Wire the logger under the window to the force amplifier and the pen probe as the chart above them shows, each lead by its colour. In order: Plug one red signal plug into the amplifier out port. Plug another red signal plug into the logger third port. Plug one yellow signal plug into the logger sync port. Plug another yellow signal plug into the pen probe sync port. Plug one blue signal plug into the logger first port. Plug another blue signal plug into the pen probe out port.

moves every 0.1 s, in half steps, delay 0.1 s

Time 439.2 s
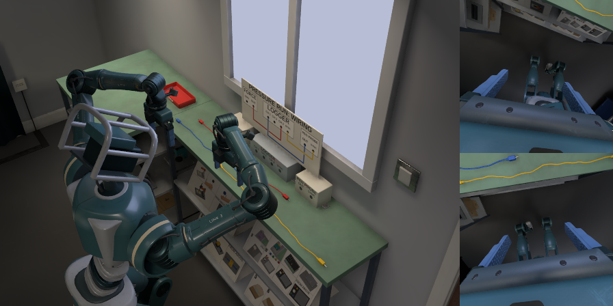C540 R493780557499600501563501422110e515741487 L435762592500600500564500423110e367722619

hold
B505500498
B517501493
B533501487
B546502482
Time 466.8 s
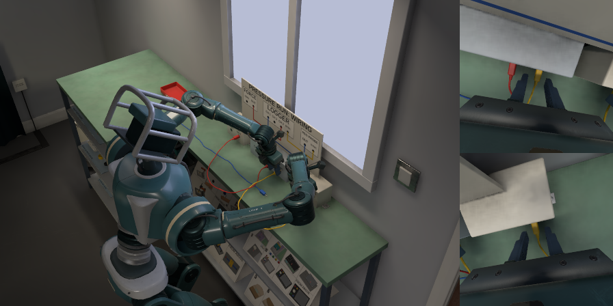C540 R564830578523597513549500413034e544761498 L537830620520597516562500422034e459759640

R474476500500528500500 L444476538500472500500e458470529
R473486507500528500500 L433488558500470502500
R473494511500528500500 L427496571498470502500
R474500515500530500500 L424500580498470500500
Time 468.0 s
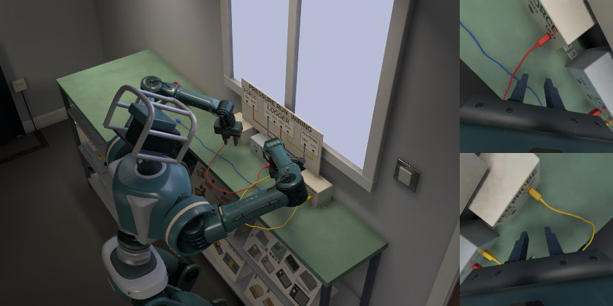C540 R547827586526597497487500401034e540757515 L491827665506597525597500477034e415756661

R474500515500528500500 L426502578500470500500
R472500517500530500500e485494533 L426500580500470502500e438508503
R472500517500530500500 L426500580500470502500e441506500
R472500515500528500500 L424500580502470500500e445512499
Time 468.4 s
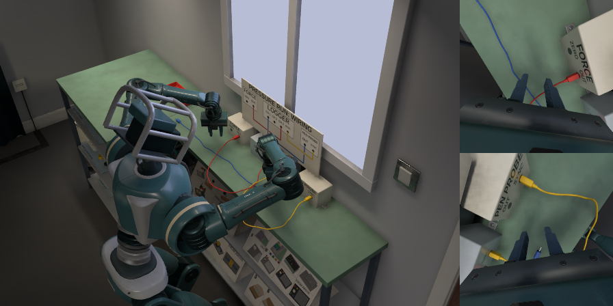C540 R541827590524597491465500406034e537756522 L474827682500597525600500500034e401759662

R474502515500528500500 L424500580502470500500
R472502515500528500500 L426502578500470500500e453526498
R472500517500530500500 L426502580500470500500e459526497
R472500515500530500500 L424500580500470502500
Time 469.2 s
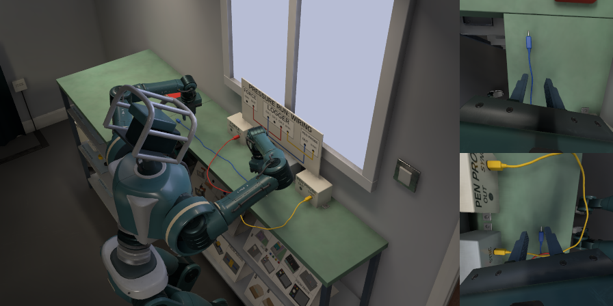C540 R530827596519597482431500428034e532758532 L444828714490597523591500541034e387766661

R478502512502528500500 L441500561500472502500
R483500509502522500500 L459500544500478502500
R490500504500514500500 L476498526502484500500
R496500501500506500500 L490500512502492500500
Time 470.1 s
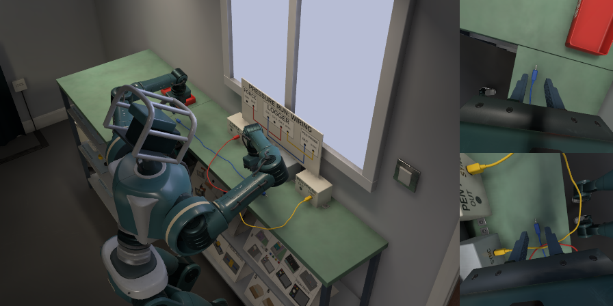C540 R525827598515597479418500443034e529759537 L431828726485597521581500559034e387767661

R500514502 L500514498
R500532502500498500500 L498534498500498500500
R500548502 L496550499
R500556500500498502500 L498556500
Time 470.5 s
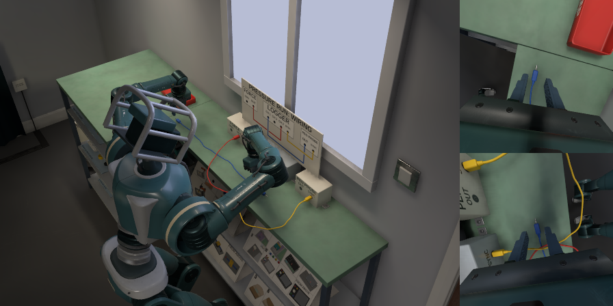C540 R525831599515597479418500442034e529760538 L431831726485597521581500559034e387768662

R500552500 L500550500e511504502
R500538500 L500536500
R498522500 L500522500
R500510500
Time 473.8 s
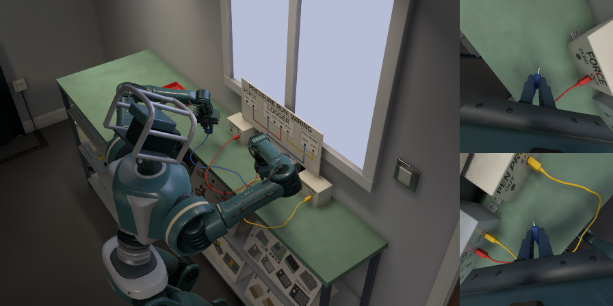C540 R537826591526597497491500400012e538756520 L474827678507596526597500474012e398761663

R520500488500466502500e513500467 L575500418498538500500
R520500488500466500500 L575500418498538500500
R520502488500464500500 L577500418500538498500
R520502488500464500500 L576502420500538498500
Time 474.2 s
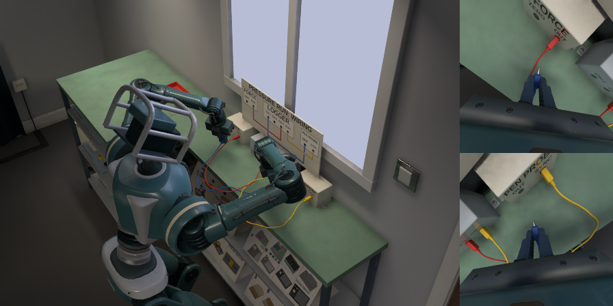C540 R541826588526597504517500401012e541756513 L491827661513597522586501448012e413758662

R521504490500464500500 L574504424500536500500e575490485
R524512498500464500500 L569514443500536500500e568496484
R529524505500466500500 L561524465500536500500
R529530513500470500500 L547530490500532498500
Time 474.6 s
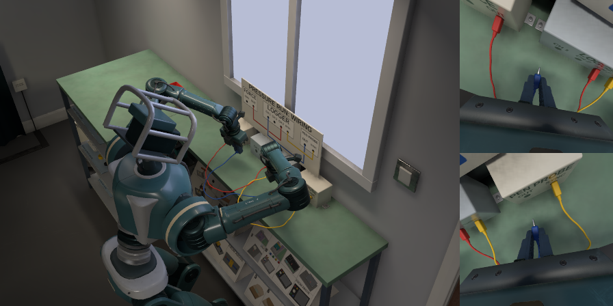C540 R545828587524597510540500408012e542757508 L505828647518597519571501429012e425757659

R525530516500476500500 L535528504500526498500
R518524513500486500500 L522522508500516498500
R512514508 L511514506
L505506505
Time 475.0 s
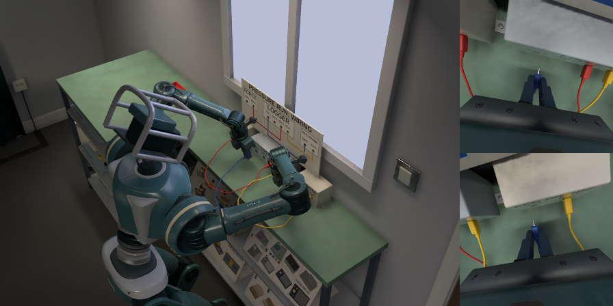C540 R551834590521597514556500417012e543763509 L513835647522597514555500417012e431762658

hold
R500500500
hold
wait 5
R508500499 L499500508
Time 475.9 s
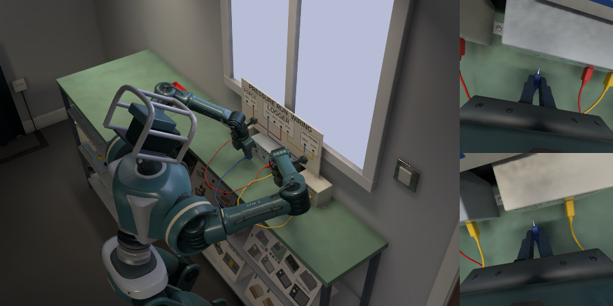C540 R551835590521597514556500417012e543763509 L513835647522597515556500417012e431762658

R514500498 L501500518
R518500499 L503500520
R517500503 L509500515
R513500506 L510500510
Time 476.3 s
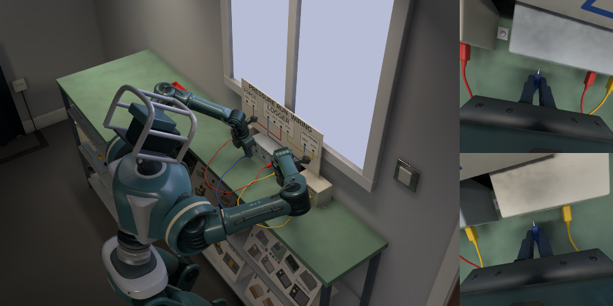C540 R555835590521597514555500417012e543763509 L514835651522597514556500417012e431762658

R511500506 L512500508
R509500507 L510500508
R509500507 L510500508
R510500508 L511500506
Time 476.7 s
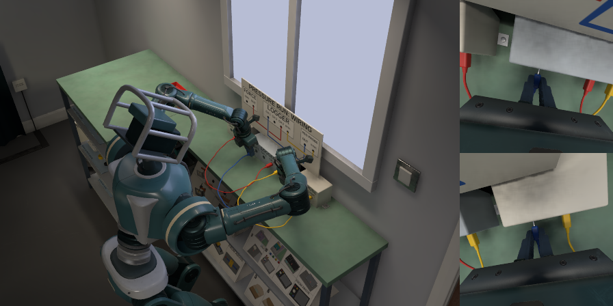C540 R557835591521597514556500417012e543764510 L516835652521597514556500417012e432763658

R512500508 L511500506
L509498507
hold
hold
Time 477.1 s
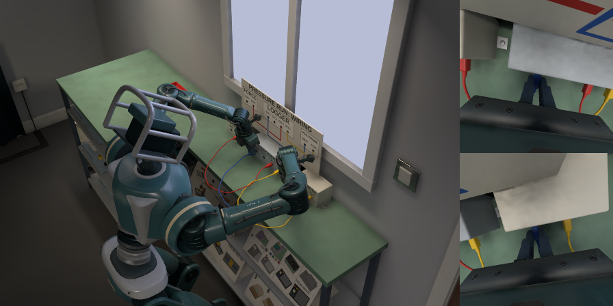C540 R558835592521597514555500417012e543764511 L517835653521597514556500417012e434763657

hold
R509500507 L509500507
R516500509 L514500510
R518500513 L518500513
R521500515 L521500515
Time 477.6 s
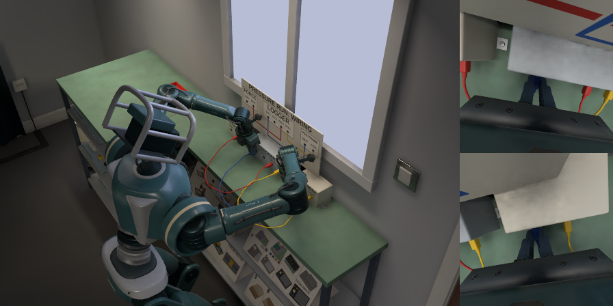C540 R558834592520597513556500417012e542765512 L518835653520597514556500417012e435763657

R521500515 L521500515
hold
hold
R505500503 L505500503
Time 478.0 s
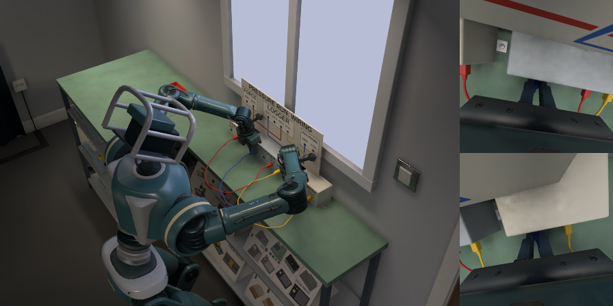C540 R559835593520597513555499417012e542765513 L519835654520597514556500417012e436764657

R498500498 L498500498
R495500497 L495500497
hold
hold
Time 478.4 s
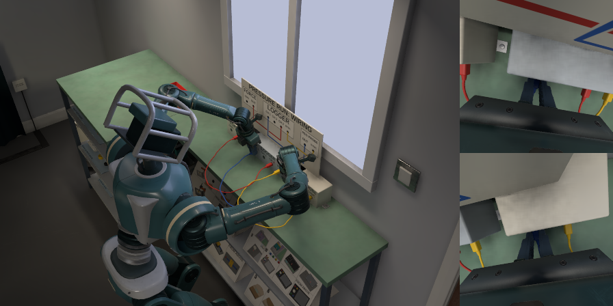C540 R559835593522597515556500417012e543764511 L519835654522597515556500417012e435763657

R496498499500500500522 L495498497500500500522
hold
R498498498 L498498498
hold
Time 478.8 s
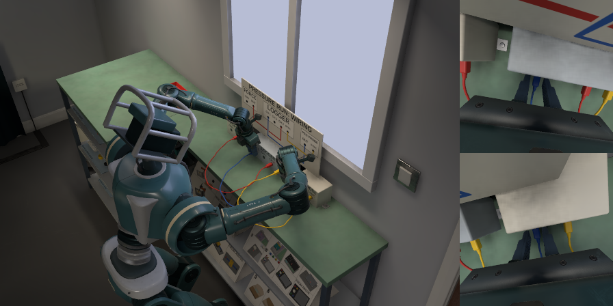C540 R558834592522596515556500417033e543764511 L518835653522596515556500417033e434763657

hold
hold
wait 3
R495494497500500500521 L495494497500500500521
R488484492 L489484494
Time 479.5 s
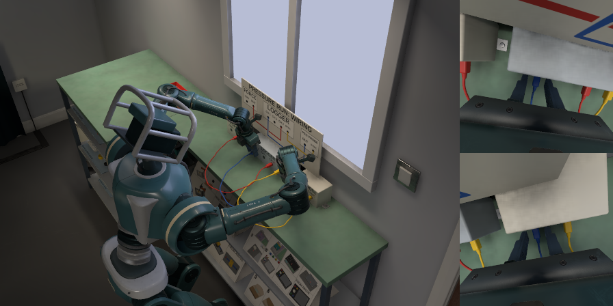C540 R558834592522597514556500417038e543764511 L518835653522597515556500417035e434763657

R479466485 L480466487
R470454481 L470452479
R463440474 L461440474e466464504
R458434471 L456434471
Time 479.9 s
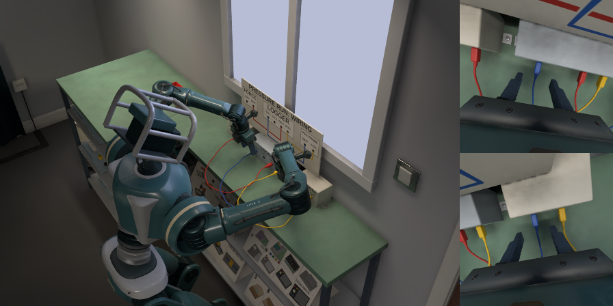C540 R553827589522596515556500417055e543760508 L513827650522596515556500417055e430760658

R459436473e495458470 L459438473
R466448478e494464479 L466448478
R477466484 L477464484
R486480490 L486478490
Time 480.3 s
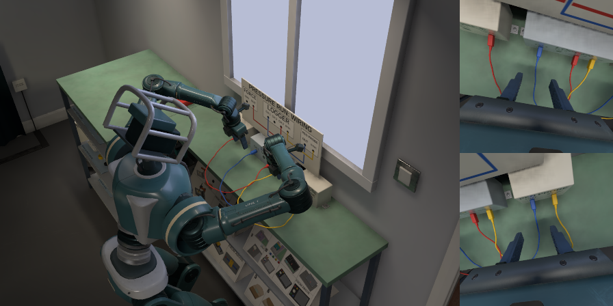C540 R545813583522596515556500417055e542751501 L504814644522596515556500417055e421752659

R493490495
L498498498
hold
hold
hold
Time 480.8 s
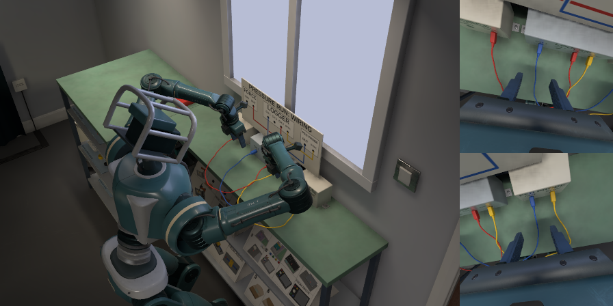C540 R544812583522597515556500417055e542751500 L504813644522596515556500417055e420752659

hold
hold
R502502502
hold
R500500500
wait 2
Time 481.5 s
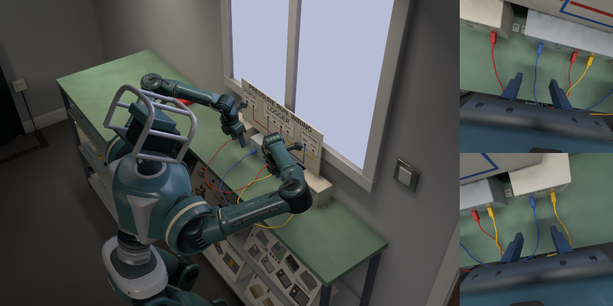C540 R544812583522597515556500417055e542751500 L504813644522596515556500417055e420752659

hold
hold
hold
hold
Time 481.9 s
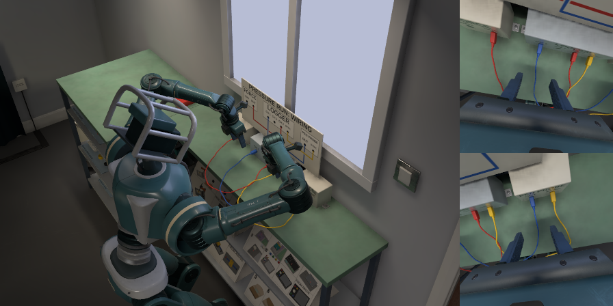C540 R544812583522597515556500417055e542751500 L504813644522596515556500417055e420752659

hold
hold
hold
hold
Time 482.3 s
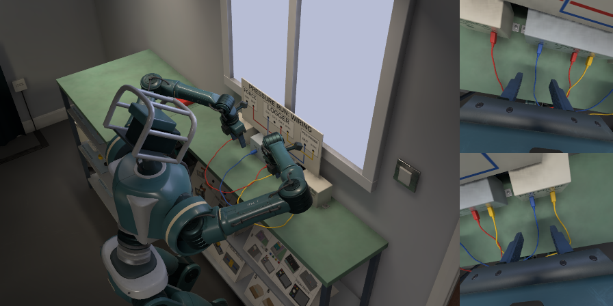C540 R544812583522597515556500417055e542751500 L504813644522596515556500417055e420752659

done
